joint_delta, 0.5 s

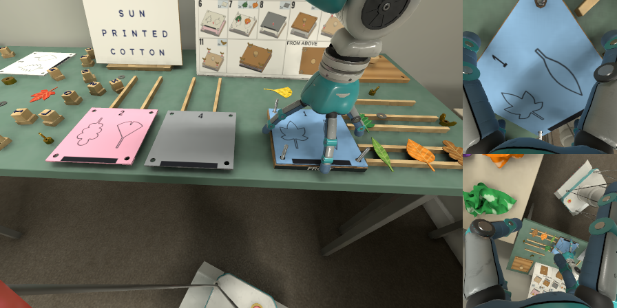R joints 97 99 -59 112 -59 112 133, 321 -401 1245, 0 0 -100, 0 100 0, 66, tips 0 -40 120, 94 0 110, 0 39 120, -94 0 110. L joints 79 13 -92 67 -95 68 4, 458 2 814, 0 0 -100, 38 -92 0, 126, tips 0 90 111, 89 0 112, 0 -90 112, -90 0 112. Torso joints 486. Base. Head 25 50. Camera 146 33 1074, 58 27 -77, 42 -91 0

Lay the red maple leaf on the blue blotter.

Rt500500500i502500498m500500500r498500498 L545538526562526538522500i500500500m500499500r501500500 B500500500 E499500
